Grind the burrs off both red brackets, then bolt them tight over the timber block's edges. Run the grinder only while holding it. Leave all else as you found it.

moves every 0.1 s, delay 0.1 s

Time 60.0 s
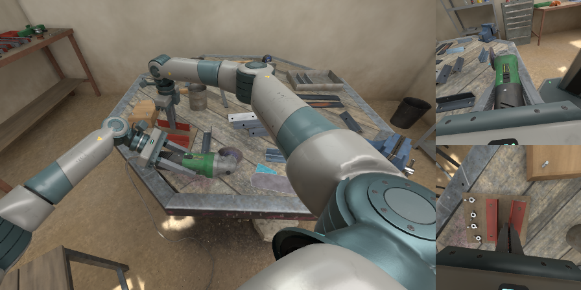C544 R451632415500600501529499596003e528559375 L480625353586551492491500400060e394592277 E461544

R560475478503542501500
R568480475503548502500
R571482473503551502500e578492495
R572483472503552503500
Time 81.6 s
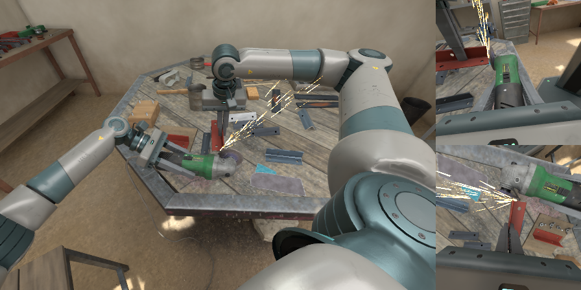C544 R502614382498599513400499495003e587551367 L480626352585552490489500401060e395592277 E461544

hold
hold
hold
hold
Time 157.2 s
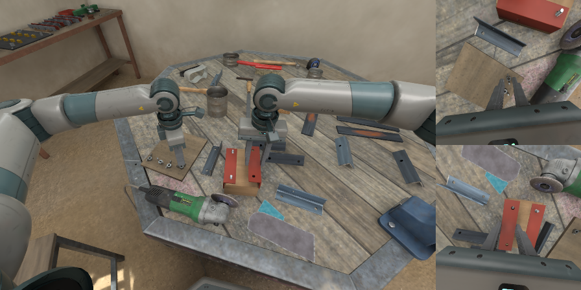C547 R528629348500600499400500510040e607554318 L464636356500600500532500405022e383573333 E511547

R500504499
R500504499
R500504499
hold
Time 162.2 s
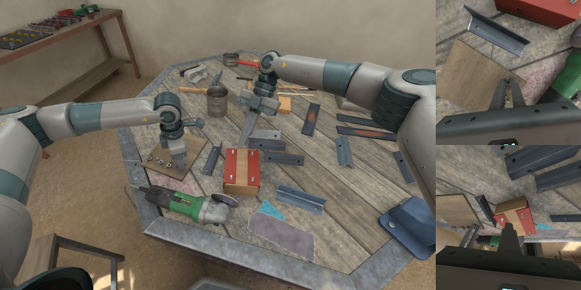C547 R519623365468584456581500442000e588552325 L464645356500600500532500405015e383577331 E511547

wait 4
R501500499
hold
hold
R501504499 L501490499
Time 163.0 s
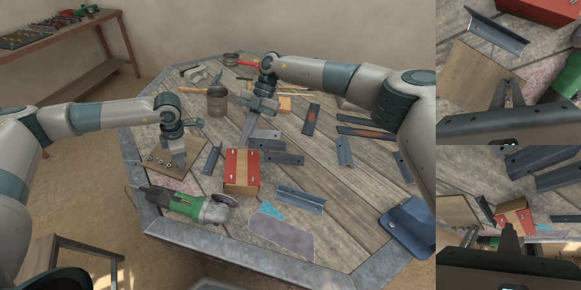C547 R519624365468584456581500442000e588552325 L464645356500600500532500405015e383577331 E511547

R501509499 L503480498
R502516499499500500500 L509463496
R502520499 L517450493
R502520499 L530445488
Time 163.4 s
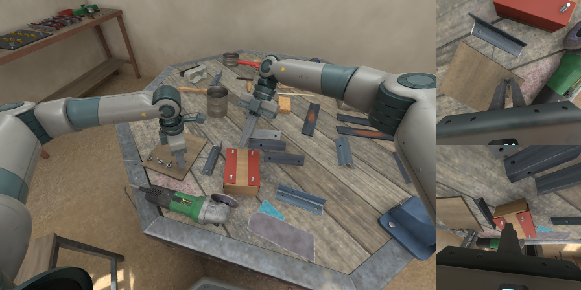C547 R519628365468584455581500442000e588555326 L466636355501600500532500405015e384573333 E511547

R501517499 L542448482500499501500
R501513499 L556461476500498501500
R500511499 L566473472500496500500
R500508499 L574484469500495500500e572491529
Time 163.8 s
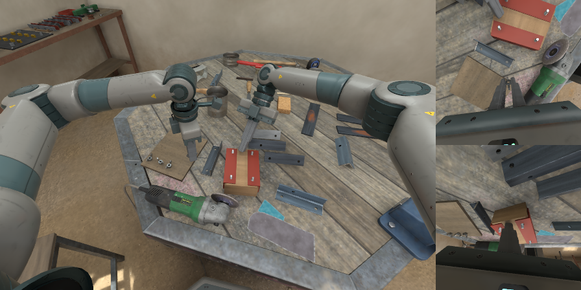C547 R519633365468583455581499442000e587558326 L482622349500600501534501406015e399568342 E511547

R500507499 L577490468500495500500e577484526
L577494469500495500500e577482522
L574497471500495499500
L564503474500496499500
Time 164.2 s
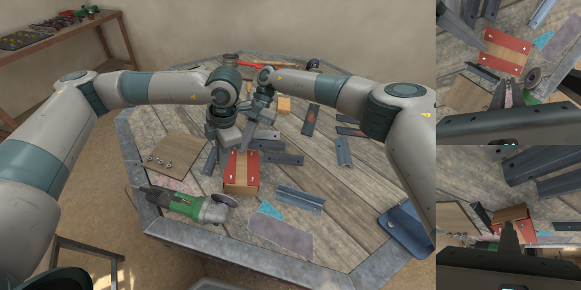C547 R519633366468583455582500442000e586558327 L506620340499600501539501408015e424563351 E511547

L552508478499497499500
L535513485
L521515491
L510514496
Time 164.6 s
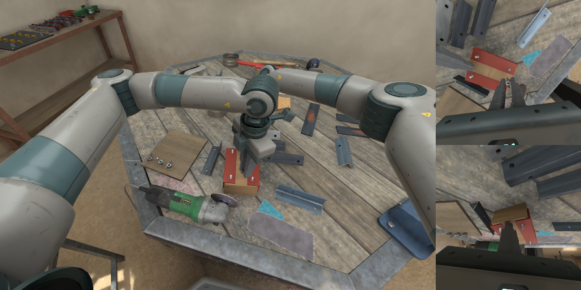C547 R519633366468583455582500442000e585558327 L520624334500600500542500409015e438565352 E511547

L504510498
hold
hold
hold
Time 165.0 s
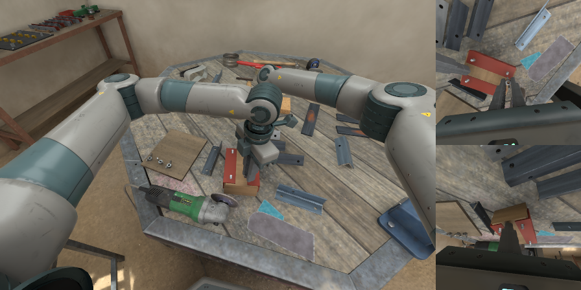C547 R519633366468583455582500442000e586558327 L522626333500600500542500409015e439567352 E511547

hold
hold
hold
L499500500
hold
L499500501
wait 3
L502500500
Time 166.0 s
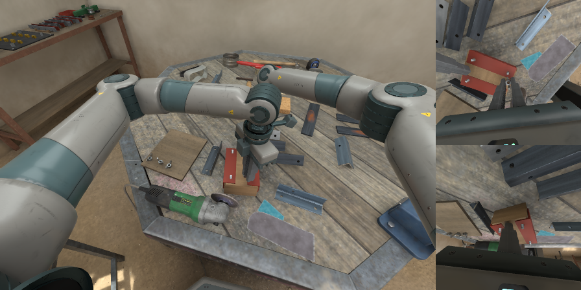C547 R519633366468583455582500442000e586558327 L521626334500600500542500409015e439567352 E511547

L504501501
L508502503501500500500
L510503504
L510503504
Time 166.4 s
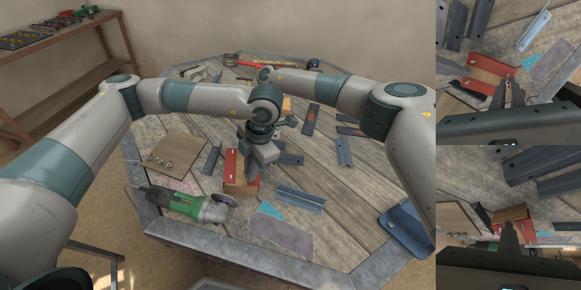C547 R519633366468583455582500442000e586558327 L523627335500600500542500409015e441567352 E511547

L509504503
L506504502
L503505501
L501506501
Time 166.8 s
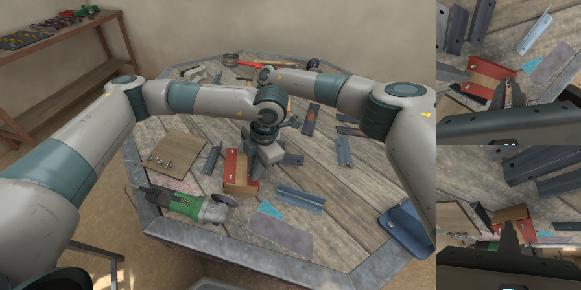C547 R519633366468583455582500442000e586558327 L526628335500600501542501409015e443568352 E511547

L500507500
L500506500
L500505500
hold
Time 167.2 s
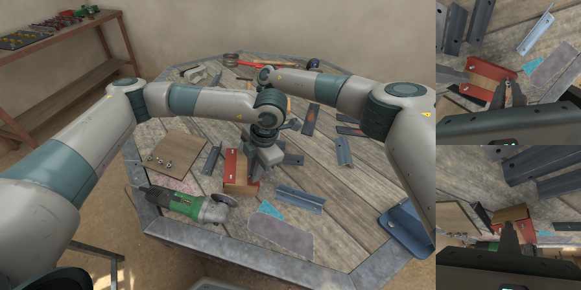C547 R519633366468583455582500442000e586558327 L526631336500600501542501409015e443569351 E511547

hold
hold
hold
L499500499500500500513
hold
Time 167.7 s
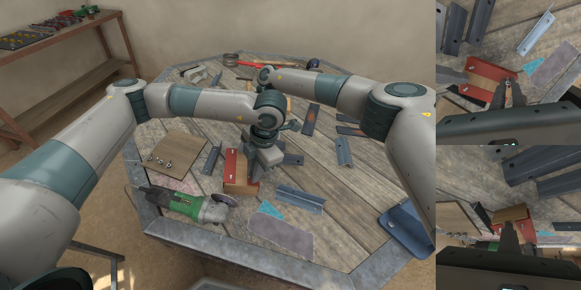C547 R519633366468583455582500442000e586558327 L526631336500600501542501409019e443570351 E511547

hold
hold
L500498499500500500508
L501496498
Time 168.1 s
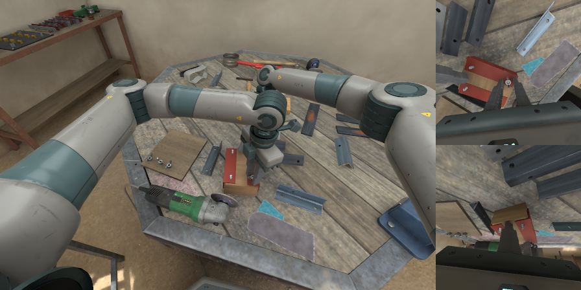C547 R519633366468583455582500442000e586558327 L526631335500600501542501409036e443570351 E511547

L501494497500500500504
L502493496
L507494498
L516496504
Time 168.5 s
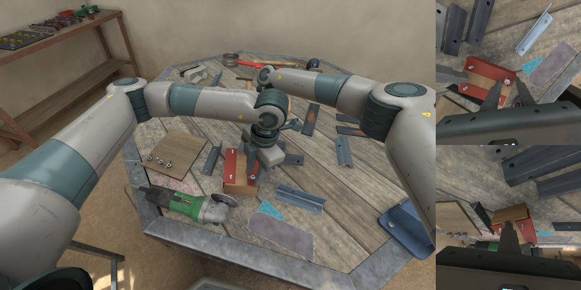C547 R519633366468583455582500442000e586558327 L527629334500600501542501409040e444569352 E511547

L522499502
L525500493
L519500482
L510500474
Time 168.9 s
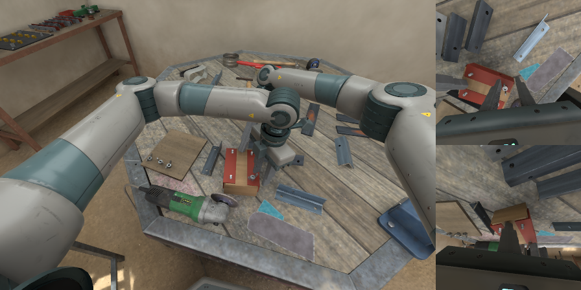C547 R519633366468583454582500442000e585558326 L534629333500600501542501409040e452568351 E511547

L497500473
L485500475
R500508499 L474500482
L469500489
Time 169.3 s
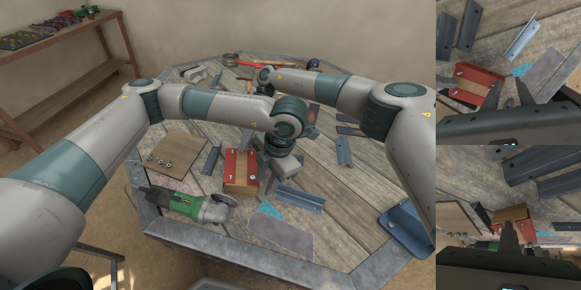C547 R519633366468583455582500442000e585558326 L531629326500600501541501409040e451569351 E511547

L469500498
L473500511
L483500522
L496500527
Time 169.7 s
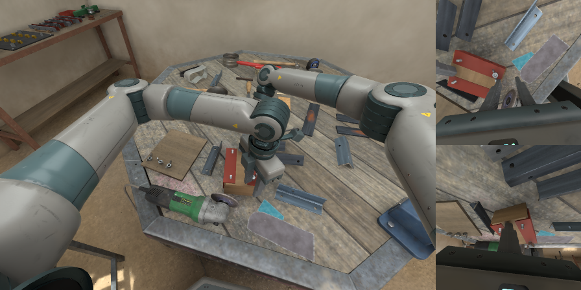C547 R519633366468583455582500442000e586558327 L523629327500600501541500409039e442570352 E511547

L509500527
L521500523
L528500515
L532499506
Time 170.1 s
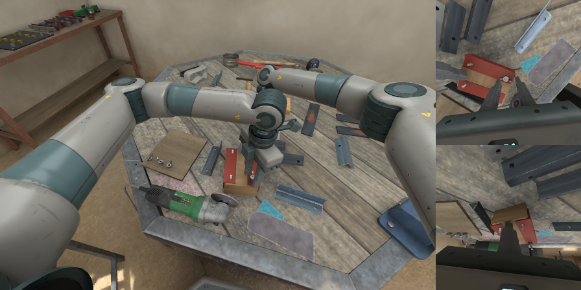C547 R519633366468583455582500442000e586558327 L527629335500600500542500409040e445569352 E511547

L528500494
L522500482
L510500475
L497500473
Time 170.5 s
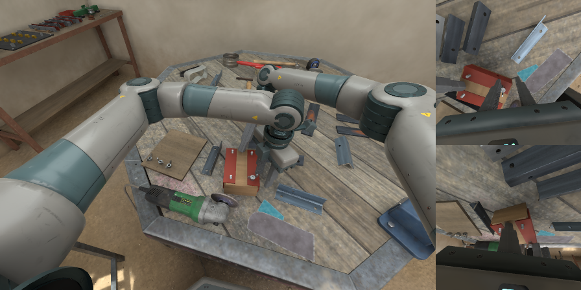C547 R519633366468583454582500442000e585558326 L535629331500600501542501409040e453569351 E511547

L483500475
L474500480
L470500488
L470500499
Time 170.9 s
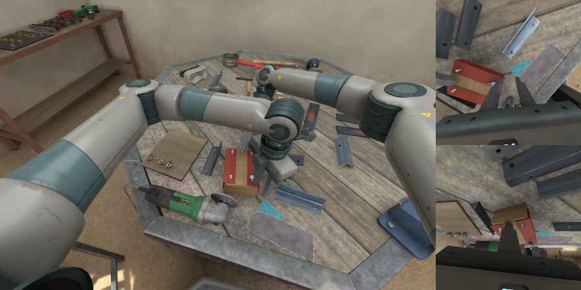C547 R519633366468583454582500442000e585558327 L529629324500600501541501409040e449570351 E511547

L475500512
L482500523
L494500527
L508500526
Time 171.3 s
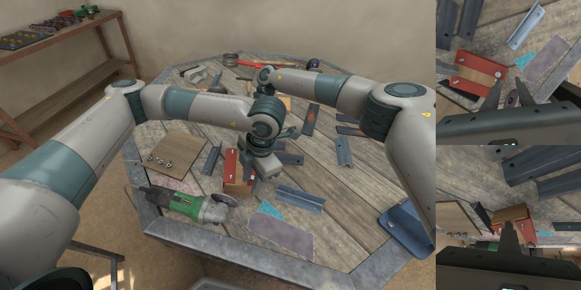C547 R519633366468583455582500442000e586558327 L522630330500600500541500409039e441570352 E511547

L521500521
L529500516
L531499507
L528499494
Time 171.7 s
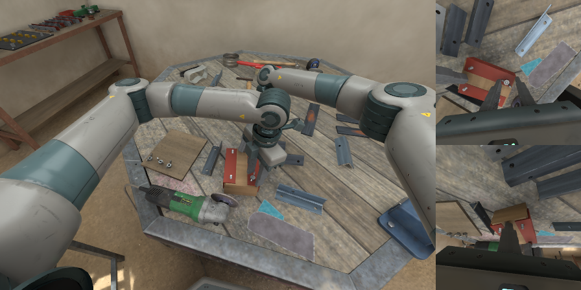C547 R519633366468583454582500442000e586558327 L530630335500600500542500409040e447569351 E511547

L520500482
L511500474
L498500472
L485500475
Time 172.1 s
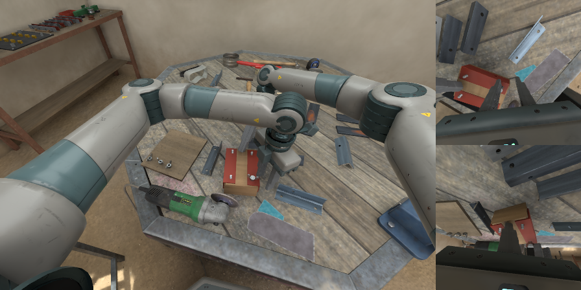C547 R519633366468583454582500442000e585558327 L534630329500600501542501409040e453570351 E511547

L474500482
L468500489
L468500498
L473500511
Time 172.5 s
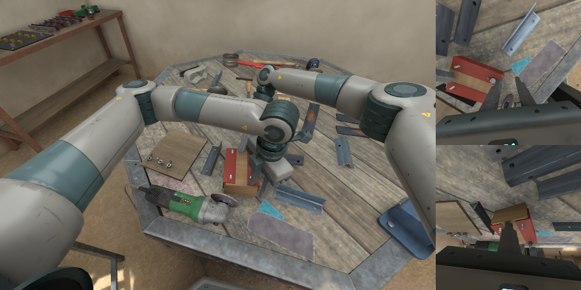C547 R519633366468583455582500442000e586558327 L526630324500600501541501409039e446570351 E511547

L484500522
L496500527
L509500527
L520500523
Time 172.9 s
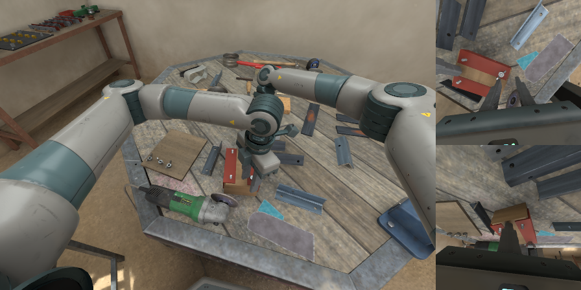C547 R519633366468583455582500442000e586558327 L523630332500600500541500409039e441570351 E511547

L528500515
L532500506
L529500494
L522500482
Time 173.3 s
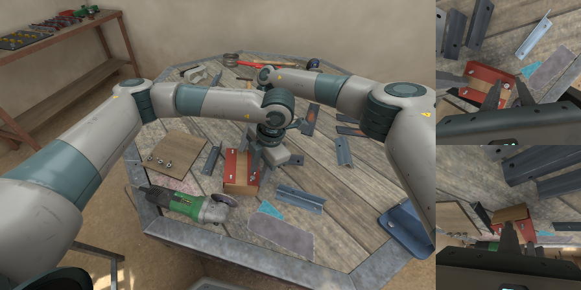C547 R519633366468583454582500442000e586558327 L532630335500600500542500409040e450569351 E511547

L510500475
L496500473
L483500475
L474500479
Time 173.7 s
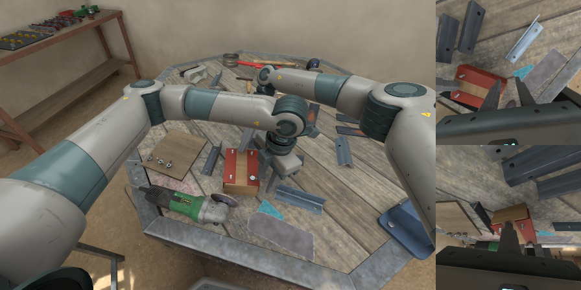C547 R519633366468583454582500442000e585558327 L533630327500600501541501409040e452570351 E511547

L475500485
L482500491
hold
hold
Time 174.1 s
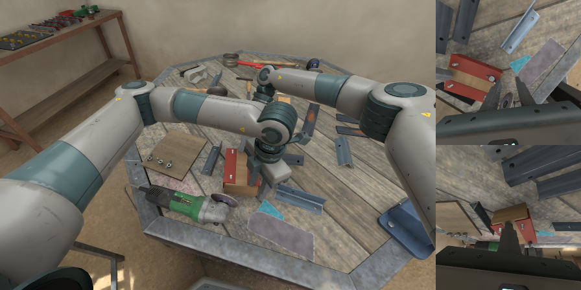C547 R519633366468583455582500442000e586558327 L527630323500600501541501409040e448571351 E511547

hold
hold
L491500505
L484500512
L483500521
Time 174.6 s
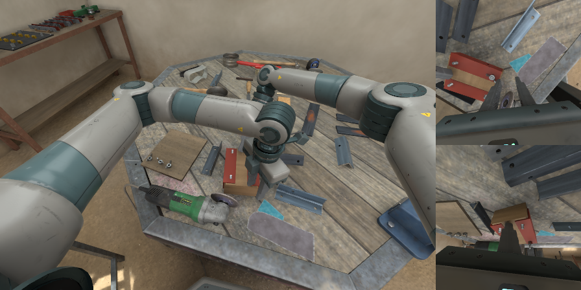C547 R519633366468583455582500442000e585558327 L525630325500600501542501409039e445571351 E511547

L488500527
L502500526
L514500522500499500497
L515502515
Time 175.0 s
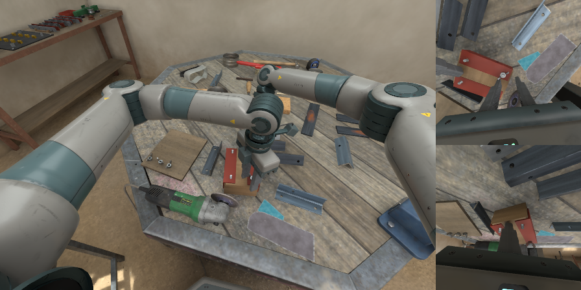C547 R519633366468583455582500442000e586558327 L524630332500600500542500409036e442570351 E511547

L510504510500500500494
L503506507
L499506505
hold
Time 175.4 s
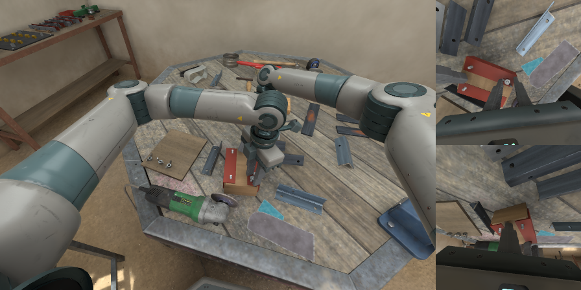C547 R519633366468583454582500442000e586558327 L526632335500600500542500409030e443571351 E511547

hold
hold
L500500500501500500470
hold
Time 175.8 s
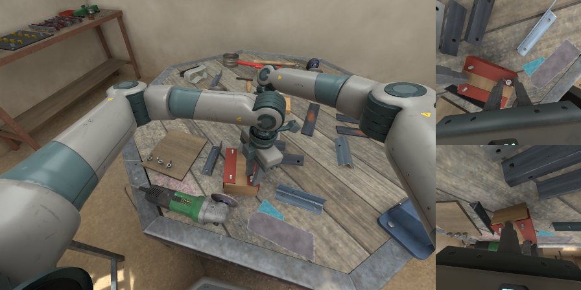C547 R519633366468583455582500442000e586558327 L526632336500600500542500409014e443571351 E511547

hold
L500500500500500500500
L500500500500503500500
L500500500500518500500
L500500500500536500500
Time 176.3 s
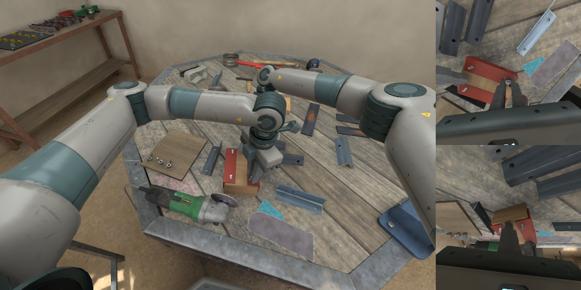C547 R519633366468583455582500442000e586558327 L526632336500600500537500407014e443571351 E511547

L500500500500550500500
L500500500500557500500
L500500500500559500500
L500500500500560500500
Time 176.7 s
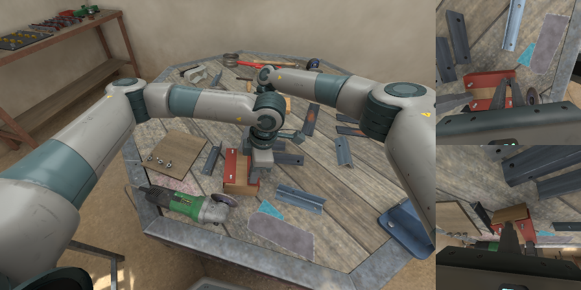C547 R519633366468583455582500442000e586558327 L526632336500600500481500402014e443569352 E511547

L500500500500560501500
L500500500500561501500
L500500500500562501500
L500500500500560501500
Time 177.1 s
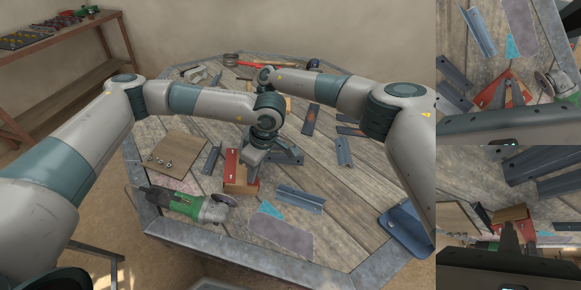C547 R519633366468583455582500442000e586558327 L526632336500600500426500432014e443566352 E511547

L499499500500545500500
L500499500500528500500
hold
hold
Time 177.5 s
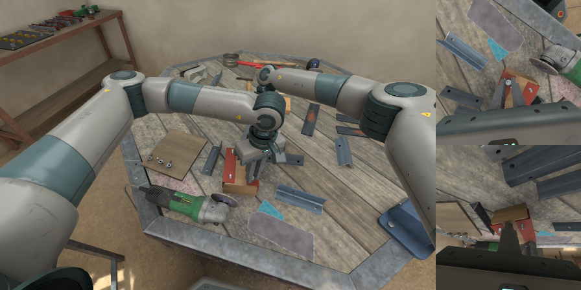C547 R519633366468583455581500442000e586558327 L526632336500600500408500462016e443565352 E511547

hold
hold
L501499500501505500524
hold
